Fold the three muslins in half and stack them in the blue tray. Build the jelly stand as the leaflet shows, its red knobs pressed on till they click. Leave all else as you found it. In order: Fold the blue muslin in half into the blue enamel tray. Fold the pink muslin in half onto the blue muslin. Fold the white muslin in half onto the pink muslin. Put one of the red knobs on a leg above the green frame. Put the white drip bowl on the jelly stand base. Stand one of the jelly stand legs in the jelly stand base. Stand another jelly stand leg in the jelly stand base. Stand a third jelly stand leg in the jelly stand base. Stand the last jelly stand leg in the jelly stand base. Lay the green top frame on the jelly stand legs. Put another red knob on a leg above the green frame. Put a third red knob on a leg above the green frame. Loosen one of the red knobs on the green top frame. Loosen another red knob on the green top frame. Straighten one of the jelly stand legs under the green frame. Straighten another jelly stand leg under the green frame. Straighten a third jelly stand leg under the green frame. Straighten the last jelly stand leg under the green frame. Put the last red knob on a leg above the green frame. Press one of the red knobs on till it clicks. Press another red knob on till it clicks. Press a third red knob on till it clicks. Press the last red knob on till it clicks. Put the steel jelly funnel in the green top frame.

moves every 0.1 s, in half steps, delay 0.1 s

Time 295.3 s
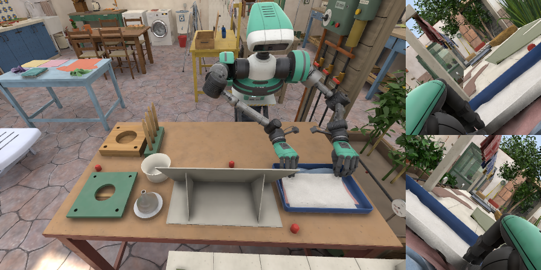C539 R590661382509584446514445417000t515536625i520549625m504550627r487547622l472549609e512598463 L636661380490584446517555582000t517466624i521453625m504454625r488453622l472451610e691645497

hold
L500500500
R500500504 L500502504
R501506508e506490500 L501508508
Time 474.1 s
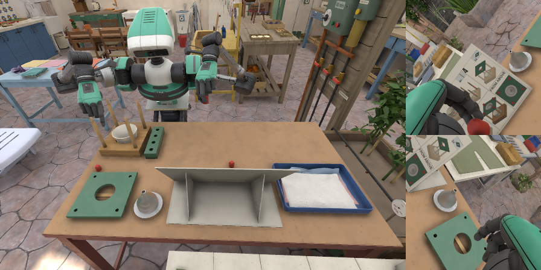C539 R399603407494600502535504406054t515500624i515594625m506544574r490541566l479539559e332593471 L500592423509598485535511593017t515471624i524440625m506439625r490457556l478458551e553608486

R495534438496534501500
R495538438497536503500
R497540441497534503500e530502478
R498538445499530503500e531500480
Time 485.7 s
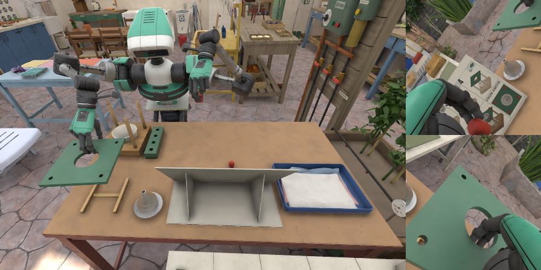C539 R397615387493600501501501400058t515509624i524581625m506582625r490542556l478541551e341572473 L494589421507599485543510590017t516471624i524440625m507439625r490457556l478458551e549607480

R487452537500478500500e471496526 L482490498500508500500
R486474535500476500500e466504528 L486492497
R484484536499472498500e462510530 L488492496500504500500e493486494
R483490539499470498500 L489492498503504501500e500484500
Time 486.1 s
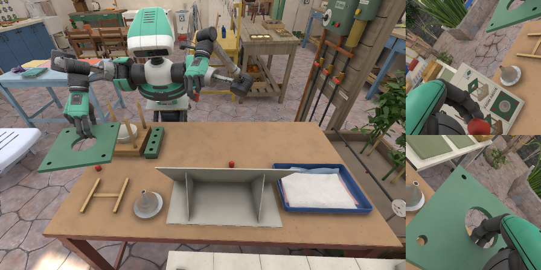C539 R394604395493600500518501402058t515509624i523581625m506582625r490542556l478541551e333571480 L490587420507599485547510587017t516471624i524440625m507439625r490457556l478458551e546605477

R480490542499468498500 L489492498501504502500e501484502
R479492547500468500500 L489494500500504500500e497490497
R479492547500470500500 L491494499500504500500e497492497
R479494547500470500500 L491494499500504500500e493496492
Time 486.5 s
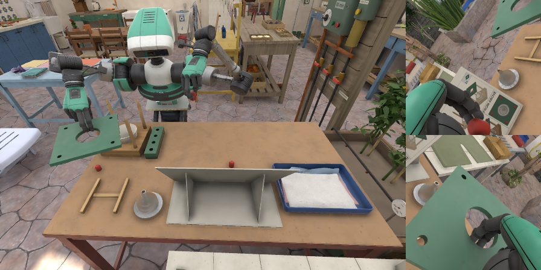C539 R391603402493600498537501407058t515509624i523581625m506582625r490542556l478541551e327574485 L488586420506599486550510586017t516471624i524440625m507439625r490457556l478458551e546603477

R480494548499468498500 L493494498500504500500e493498492
R479494551499468498500 L493494498500504500500
R479494551499468498500 L491492499500504500500
R479496551500470500500 L491494499501504502500
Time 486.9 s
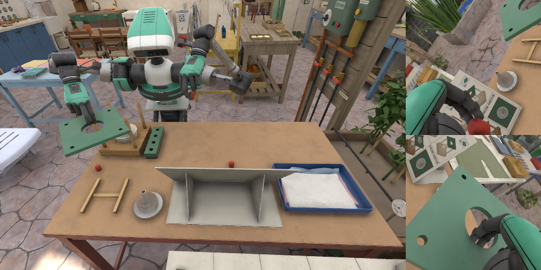C539 R386602413494600496558500419058t515509624i523581625m506582625r490542556l478541551e318580493 L486585419505599486553509585017t516471624i524440625m507439625r490457556l478458551e544602475

R481496550500470500500 L491494499501504502500
R483496551501470497500 L493494498500504500500
R485496551501468497500 L491494499500504500500
R486498553499468498500 L491496499500504500500
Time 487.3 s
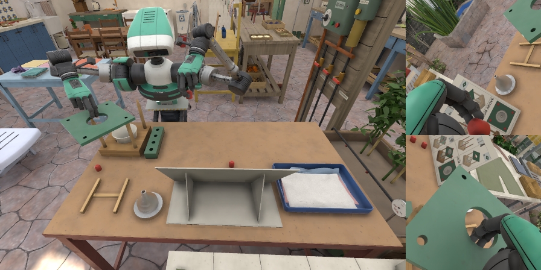C539 R382602423495600495574501433058t515509624i523581625m506582625r490542556l478541551e314586499 L484583419505599486555509583017t516471624i524440625m507439625r490457556l478458551e543601474

R485498555500468500500 L493496498
R486500557502470499500 L493494498500504500500
R486500557502470499500 L494494500t503480493
R486500557501470497500 L494494500500504500500
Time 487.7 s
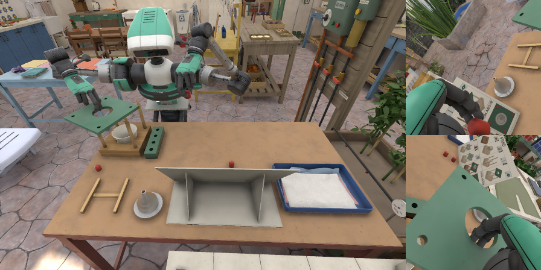C539 R379602434495600494587501451058t515509624i523581625m506582625r490542556l478541551e311590505 L483583418504599486557509582017t516471624i524440625m507439625r490457556l478458551e542601472

R487500556499468498500 L493494498
R489502556499468498500 L490494497500504500500
R492504550502470499500 L489494498501504502500
R493508543502472499500 L489492498501504502500
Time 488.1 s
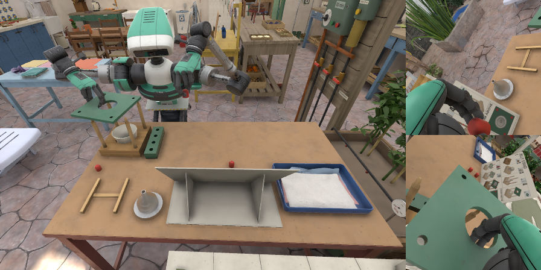C539 R377603445497600492596501471058t515509624i523581625m506582625r490542556l478541551e308595511 L481582418504599486559509580017t517471624i524439625m507439625r490457556l478458551e540600471

R496514534501476497500 L488490496500506500500
R499520524501482497500 L486492497500506500500
R499520515501488497500 L486492497500504500500
R499514509502492499500
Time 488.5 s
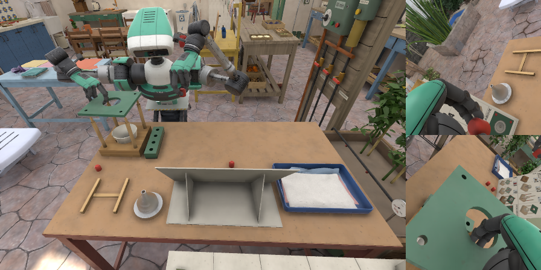C539 R376607452498600493599501486058t515509624i524581625m506582625r490542556l478541551e308597513 L478580417503599487562509578017t517471624i524439625m507439625r490457556l478458551e538599469

hold
R501498502499500498500 L501500502
Lt501481494
hold
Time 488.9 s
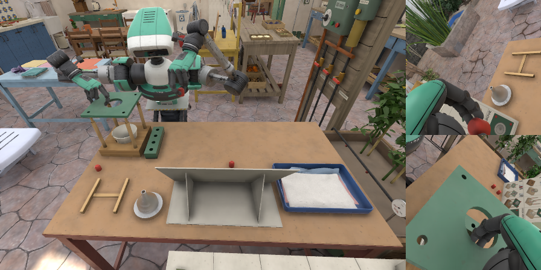C539 R376608452498600493599501488058t515509624i524581625m506582625r490542556l478541551e307598514 L478580417503599487562509578017t517471624i524439625m507439625r490457556l478458551e538599469

hold
hold
L501498502
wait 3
R500502500
R500508500499500498500 Lt500481494
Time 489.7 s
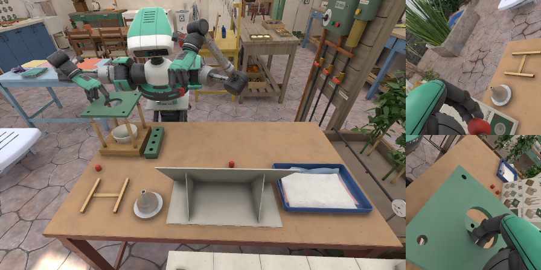C539 R376608452498600493599501488058t515509624i524581625m506582625r490542556l478541551e307598514 L478580417503599487562509578017t517471624i524439625m507439625r490457556l478458551e538599469

R498512501
R499514503
R501514502499500498500
R500512500
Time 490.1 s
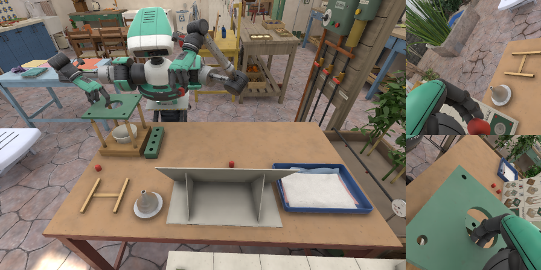C539 R376612452498600493599501488058t515509624i524581625m506582625r490542556l478541551e307599515 L478580417503599487562509578017t516471624i524440625m507438625r490457556l478458551e538599469

R500510500
R501510502
R501510502
R501508502
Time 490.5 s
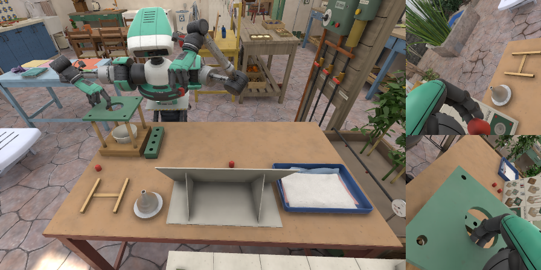C539 R376614452499600493599501488058t515509624i523581625m506582625r490542556l478541551e307600516 L478580417503599487562509578017t516471624i524440625m507438625r490457556l478458551e538599469

R500504500
hold
R500498500
hold
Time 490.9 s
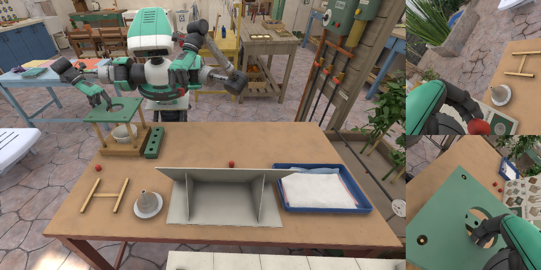C539 R376615452499600493599501488058t515509624i523581625m506582625r490542556l478541551e307600516 L478580417503599487562509578017t516471624i524440625m507438625r490457556l478458551e538599469

hold
R501504502
R501508502
R500512500
R500512500
R501510502
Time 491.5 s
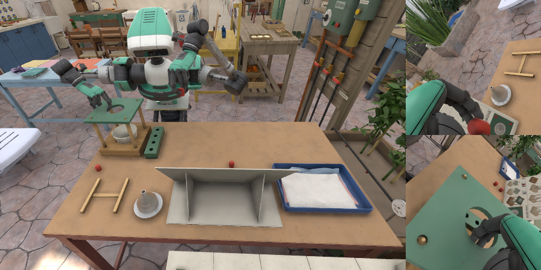C539 R376617452499600493599501488058t515509624i523581625m506582625r490542556l478541551e307601517 L478580417503599487562509578017t516471624i524440625m507438625r490457556l478458551e538599469

R501508502
R500506500
R500504500
Ri499476495m499478495r500501500l500501500
